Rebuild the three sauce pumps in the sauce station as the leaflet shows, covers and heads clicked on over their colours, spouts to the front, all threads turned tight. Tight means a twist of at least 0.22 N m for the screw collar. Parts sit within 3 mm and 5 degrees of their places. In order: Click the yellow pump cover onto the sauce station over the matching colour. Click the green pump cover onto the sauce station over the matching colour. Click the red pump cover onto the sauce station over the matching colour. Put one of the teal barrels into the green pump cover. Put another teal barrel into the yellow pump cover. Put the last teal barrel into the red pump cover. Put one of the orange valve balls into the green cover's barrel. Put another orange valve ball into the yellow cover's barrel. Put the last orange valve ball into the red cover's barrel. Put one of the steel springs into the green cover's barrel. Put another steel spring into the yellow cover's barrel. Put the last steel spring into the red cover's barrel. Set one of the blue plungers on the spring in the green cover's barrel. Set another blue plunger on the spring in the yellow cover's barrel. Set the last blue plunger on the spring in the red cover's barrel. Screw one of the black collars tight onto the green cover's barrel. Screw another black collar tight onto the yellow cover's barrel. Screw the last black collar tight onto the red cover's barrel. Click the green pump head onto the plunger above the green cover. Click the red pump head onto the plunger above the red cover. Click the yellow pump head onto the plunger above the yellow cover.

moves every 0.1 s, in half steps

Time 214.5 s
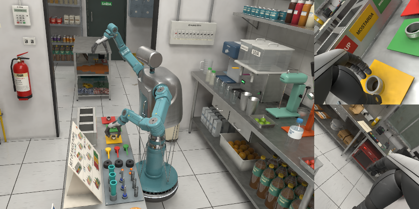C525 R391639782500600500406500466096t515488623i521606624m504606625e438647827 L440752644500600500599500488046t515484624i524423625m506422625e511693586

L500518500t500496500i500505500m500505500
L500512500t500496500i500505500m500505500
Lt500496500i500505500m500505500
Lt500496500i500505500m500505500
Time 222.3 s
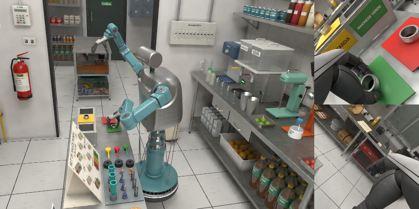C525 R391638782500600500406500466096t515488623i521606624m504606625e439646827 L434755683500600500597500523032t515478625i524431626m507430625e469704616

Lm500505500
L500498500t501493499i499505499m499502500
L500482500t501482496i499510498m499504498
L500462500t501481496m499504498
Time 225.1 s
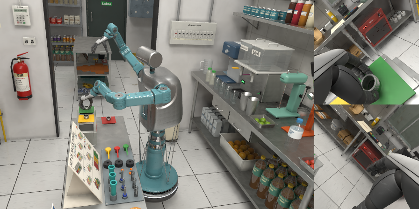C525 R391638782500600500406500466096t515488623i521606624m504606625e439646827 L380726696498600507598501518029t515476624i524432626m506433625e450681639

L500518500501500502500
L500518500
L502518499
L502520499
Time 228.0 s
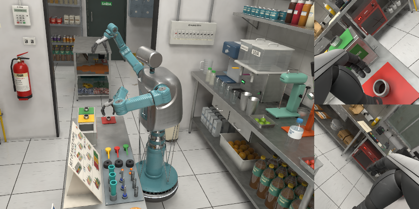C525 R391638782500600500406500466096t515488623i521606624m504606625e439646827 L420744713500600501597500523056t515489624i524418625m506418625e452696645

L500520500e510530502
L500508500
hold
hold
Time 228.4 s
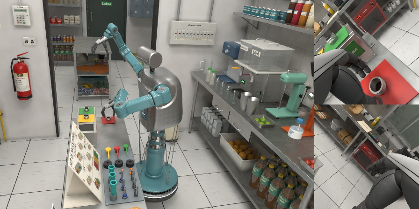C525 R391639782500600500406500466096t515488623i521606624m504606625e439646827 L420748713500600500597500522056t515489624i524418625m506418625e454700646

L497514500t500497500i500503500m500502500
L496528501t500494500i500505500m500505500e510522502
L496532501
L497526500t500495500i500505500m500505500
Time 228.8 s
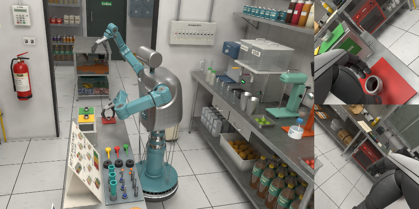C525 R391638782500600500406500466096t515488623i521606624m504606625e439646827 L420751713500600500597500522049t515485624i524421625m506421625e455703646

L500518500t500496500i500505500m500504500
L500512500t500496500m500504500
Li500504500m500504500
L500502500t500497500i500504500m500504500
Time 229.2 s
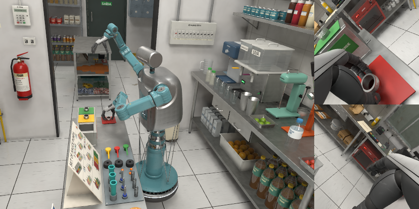C525 R391638782500600500406500466096t515488623i521606624m504606625e439646827 L419755713500600500597500522039t515480624i524427625m506426625e456704646

Lt500497500i500504500m500504500
Lt500497500i500504500m500504500
Lt500497500i500499500m500504500
L500496500t500496500m500504500
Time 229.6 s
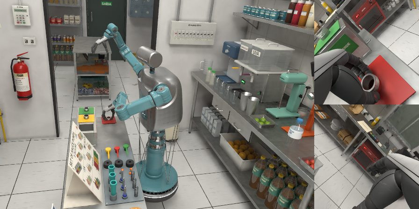C525 R391639782500600500406500466096t515488623i521606624m504606625e439646827 L419755713500600500597500522033t515478624i524430625m506431625e456704646

L500480500t501500500i500501500m500499500
L499460498t501491498i499506499m500504498
L498436494t501482495i499511498m500508497
L495416488t502474492i499514497m500512496e484456487
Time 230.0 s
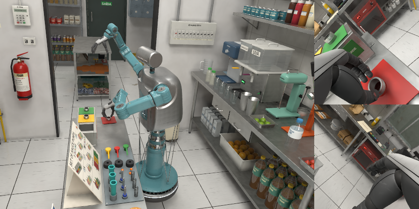C525 R391638782500600500406500466096t515488623i521606624m504606625e439646827 L419747713500600500597500522021t516471623i523434624m506434624e454701645

L492408475m500510497e478424477
L489410465t499511504i501496502m500497503e482414466
L491442474t498513507i501497503m500498504
L497480490500502500500t498511506i501498502m500499503
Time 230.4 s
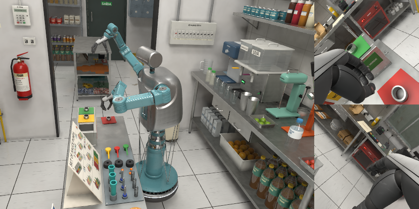C525 R391638782500600500406500466096t515488623i521606624m504606625e439646827 L417730707500600500597500522012t516465623i524437625m506438625e451687640

Lt499500502i500503501m500504501
Lt500494500i500505500m500505500
L500500500t500494500i500505500m500505500
Lt500494500i500506500m500505500
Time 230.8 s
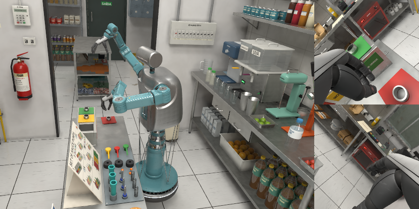C525 R391639782500600500406500466096t515488623i521606624m504606625e439646827 L417730707500600500598500522008t515464625i524441626m506443625e451687639

Lt500497500m500503500
L502512506500504500500t500508500i500493500m500492500
L506532516500508500500t500514500i500486500m500485500
L509554524500514500500t500519500i500482500m500481500
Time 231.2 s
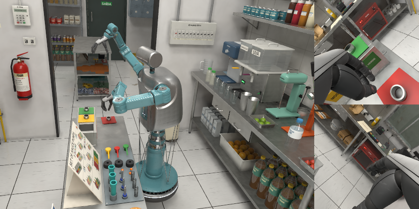C525 R391638782500600500406500466096t515488623i521606624m504606625e439646827 L418733709500600500598500519012t515467625i524439626m506439625e452689640

L509568529500520500500t500520500i500481500m500481500
L506566523500518500500t500516500i500485500m500485500
L506554513500514500500e505518503
L502534506
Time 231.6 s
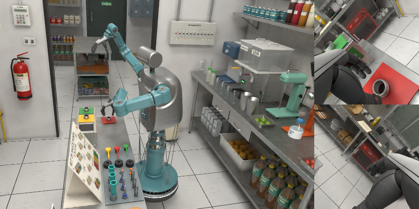C525 R391638782500600500406500466096t515488623i521606624m504606625e439646827 L420746713500600500600500506052t515487625i524419626m506419625e453695642

hold
hold
hold
hold
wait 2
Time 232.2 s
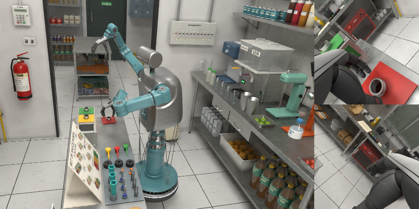C525 R391639782500600500406500466096t515488623i521606624m504606625e439646827 L419748713500600500600500506055t515488625i524418626m506418625e453695642

L500514500500502500500t500496500i500503500m500504500
L500528500t500494500i500505500m500505500
L500532500m500505500
L500528500t500495500i500506500m500505500
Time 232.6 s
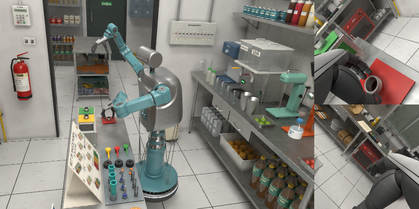C525 R391639782500600500406500466096t515488623i521606624m504606625e439646827 L419753713500600500600500505045t515483625i524423626m506423625e454698642

L500520500t500496500i500506500m500505500
L500512500t500496500i500507500m500505500
Lt500495500i500507500m500505500
Lt500495500i500507500m500505500
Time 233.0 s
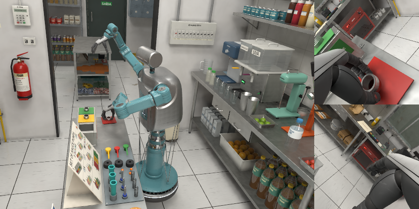C525 R391638782500600500406500466096t515488623i521606624m504606625e439646827 L419755713500600500600500505034t515479625i524430626m506429625e454699642

Lt500495500i500502500m500505500
Lt500500499m500505500
Lm500505500
L500498500t500492499i499507499m500502499
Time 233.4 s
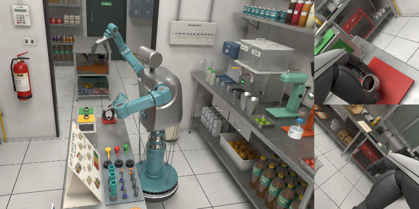C525 R391639782500600500406500466096t515488623i521606624m504606625e439646827 L419755713500600500600500505032t515479624i524431626m506433626e454699642

L500482500t501481496i499511497m500505497
L500458500t502477495i499512497m500507497
L499434496m500508497e488462492
L497416487500502500500i498512497
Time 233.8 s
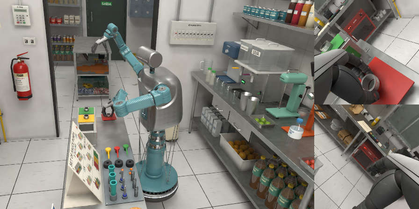C525 R391639782500600500406500466096t515488623i521606624m504606625e439646827 L419747713500600500600500505029t515476625i525432626m506433625e453695641

L492406475t503477494i497513497m500509497
L487406462500504500500t503474492i497514496m500510496
L482414447t503472491i497516495m500511495
L479426434499502498500e514452442
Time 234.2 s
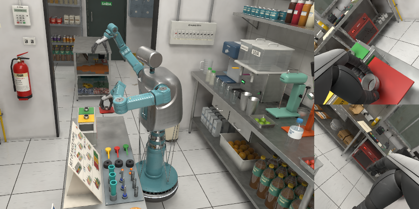C525 R391638782500600500406500466096t515488623i521606624m504606625e439646827 L416726703500600500600500502028t515476624i524432626m506433625e453685633

L475442422499502498500e522458432
L471456415
L469470406500502500500
L468478402500504500500
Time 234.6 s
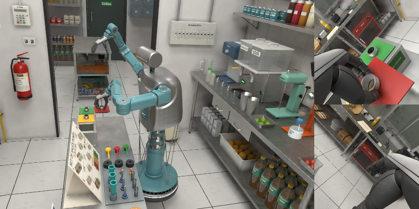C525 R391639782500600500406500466096t515488623i521606624m504606625e439646827 L410717685500600500600500501028t515476625i524432626m506433625e459679618

L467486397
L466494396500502500500
L466498396e549494446
L466500396498502501500
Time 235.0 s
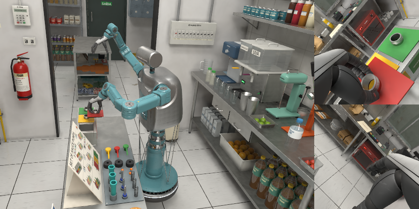C525 R391638782500600500406500466096t515488623i521606624m504606625e439646827 L403716662500600500600500499028t515476625i524432626m506433625e470678605

L466504396
L467510397500502500500
L471516405500502500500t504473491m499511496
L475520419500502500500
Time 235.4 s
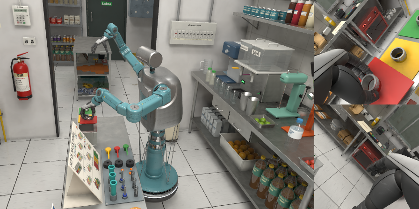C525 R391639782500600500406500466096t515488623i521606624m504606625e439646828 L396718644500600500600500497028t515476624i524432626m506433625e478679598

L482526447
L490528472
L497520490
hold
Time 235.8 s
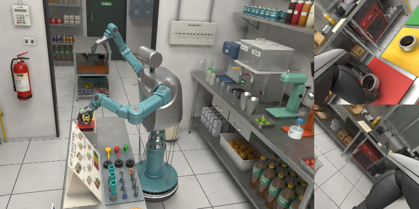C525 R391639782500600500406500466096t515488623i521606624m504606625e439646828 L394723636500600500600500497028t515476624i524432626m506433625e480682596

hold
L500500500500502500500
L500500500
hold
hold
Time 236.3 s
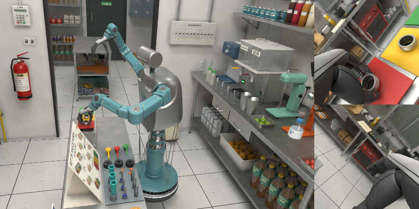C525 R391638782500600500406500466096t515488623i521606624m504606625e439646828 L394723636500600500600500496028t515476624i524432626m506433625e480682596

L502506499506500501500
L502512496511500501500
L502514496
L500514497504500502500
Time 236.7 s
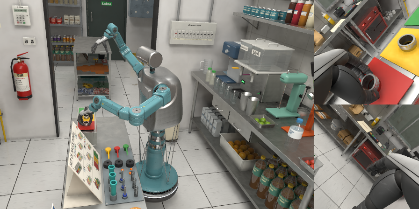C525 R391638782500600500406500466096t515488623i521606624m504606625e439646828 L394726635500600505600500496028t515476624i524432626m506433625e482684595

L500516500e503502497
L500518500
L500518500
L500518500
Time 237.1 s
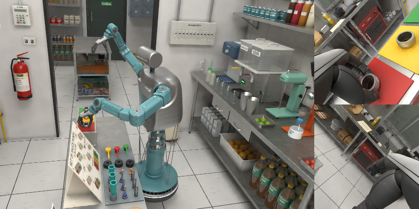C525 R391638782500600500406500466096t515488623i521606624m504606625e439646827 L394728636499600506600502496028t515476624i524432626m506434625e482684595

L500524500
L500530500
L502530499
L502530499
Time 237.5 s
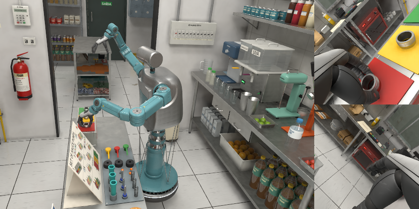C525 R392638782500600500406500466096t515488623i521606624m504606625e439646827 L394729636498600506600502496028t515476624i524432626m506434625e482685595

hold
hold
L502514499t501486497i499508498m500505498
L502500499t500501500i500501500m500501500
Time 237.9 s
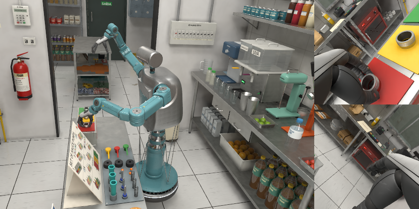C525 R391639782500600500406500466096t515488623i521606624m504606625e439646827 L394729636499600506600501496029t515477624i524432626m506434625e482685595

L502496499i500499500m500499500
L502490499t500501500i500499500m500498500
L503474497t500501500i500498500m500498500
L503454495500498500500t500502500i499498500m500498500
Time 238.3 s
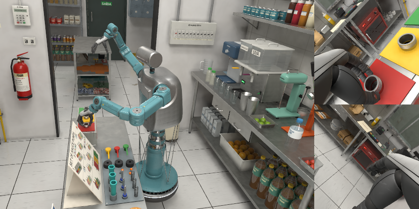C525 R391638782500600500406500466096t515488623i521606624m504606625e439646827 L394725635499600506600501496034t515479624i525429626m506431625e482684595

L512444483499498498500t500507500i499491499m500492500
L520440465t500512500i499486499m500486500
L532450445500498500500t500510500i500489499m501488500
L542464429498498501500t500506500m501492500e557478468
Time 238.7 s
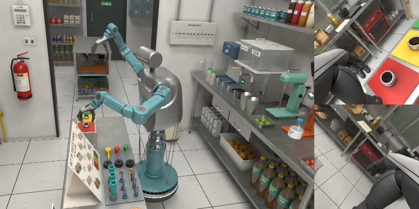C525 R391638782500600500406500466096t515488623i521606624m504606625e439646827 L400714626499600505600501498056t515489624i524417625m506418625e487679591

L548478416497498500500e567482468
L551488411499498498500e570490471
L554498409e571496475
L553506407499498498500
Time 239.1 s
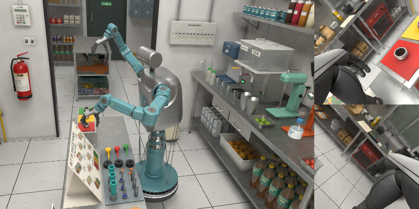C525 R391639782500600500406500466096t515488623i521606624m504606625e439646827 L411712607499600504600501499059t515490624i524416625m507417625e502676585

L553508407
L554510409499498498500
L553512407499496498500
L553512407
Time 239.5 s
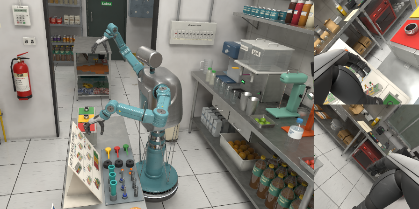C525 R391638782500600500406500466096t515488623i521606624m504606625e439646827 L422714587500600503600500501059t515490624i524416625m507417625e516676582

L553512407497498500500
L553512407
L553512407498498501500
L554514409499496498500
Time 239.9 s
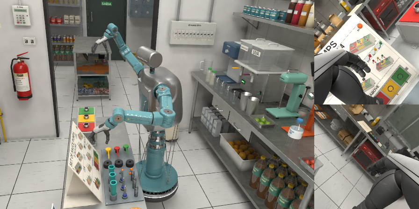C525 R391638782500600500406500466096t515488623i521606624m504606625e439646827 L433716567499600502600501502059t515490624i524416625m507417625e526676582

L554512409
L553514407499498498500
L553516407497498500500
L553518410497498500500
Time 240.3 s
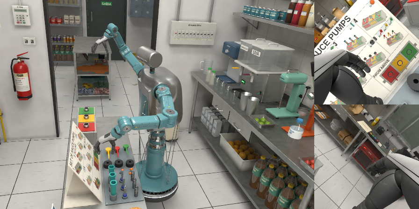C525 R391638782500600500406500466096t515488623i521606624m504606625e439646827 L443719550500600501600500503059t515490624i524416625m507417625e529676582

L546518418e493498501
L541520430497498500500
L527520451
L517524470499498498500
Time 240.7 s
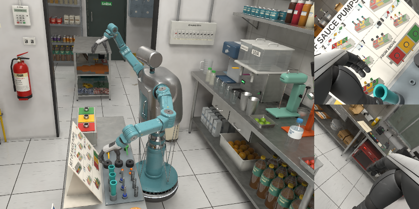C525 R391638782500600500406500466096t515488623i521606624m504606625e439646827 L452724534500600500600500505059t515490624i524416625m507417625e527676582

L507516486
hold
hold
hold
L504514505500498500500t500494500i500506500m500505500
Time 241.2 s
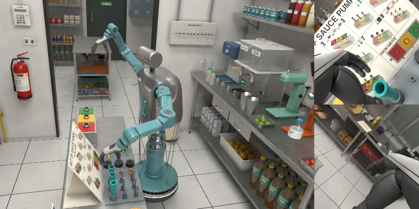C525 R391638782500600500406500466096t515488623i521606624m504606625e439646827 L453725533500600500600500505059t515490624i524416625m507417625e526677582

L508526509
L506530508500498500500
L503526503t500496500i500505500m500505500
L501518502t500496500i500505500m500505500
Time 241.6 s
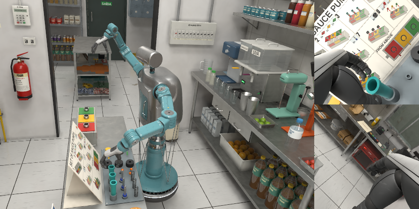C525 R391638782500600500406500466096t515488623i521606624m504606625e439646827 L454731534500600500600500506047t515484624i524422625m506422625e529678582

L498510501
L500504500t500496500i500504500m500505500
Lt500496500i500504500m500504500
Lt500496500i500504500m500504500
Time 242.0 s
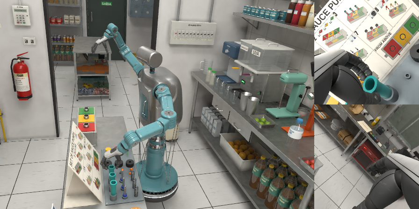C525 R391638782500600500406500466096t515488623i521606624m504606625e439646827 L454732534500600500600500506037t515480624i524428625m506428625e529678582

Lt500496500i500504500m500504500
Lt500496500i500504500m500504500
L500498500t500496500i500504500m500504500
L500482500t500501500i500499500m500505500
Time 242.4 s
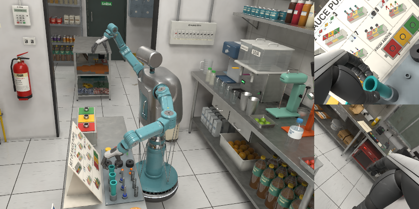C525 R391638782500600500406500466096t515488623i521606624m504606625e439646827 L454732534500600500600500506031t515478625i524431625m506432625e529678582

L500460500t500493498i499502499m500502499
L498436501t501485497i499506499m500505498
L498424504t501481495i499508498m500506497
L491426518t501486497i499506499m500505498
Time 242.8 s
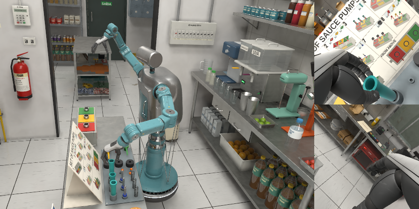C525 R391638782500600500406500466096t515488623i521606624m504606625e439646827 L454720535500600500600500506029t516476624i524431625m507433625e530675582

L485436536i499507498m500506498
L473446559i499508498m499507498
L464456576t501485496i499509498m499508497
L457468590t501483496m499509497
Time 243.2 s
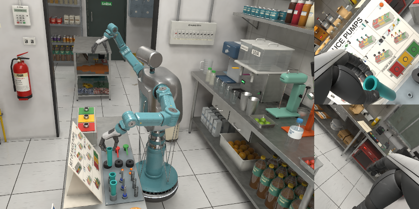C525 R391638782500600500406500466096t515488623i521606624m504606625e439646827 L450709544500600499600500507028t516476624i524432625m506433625e532673582

L457476595t501481495i499510498
L457482598m500509497
L455486599
L454488598e476492496
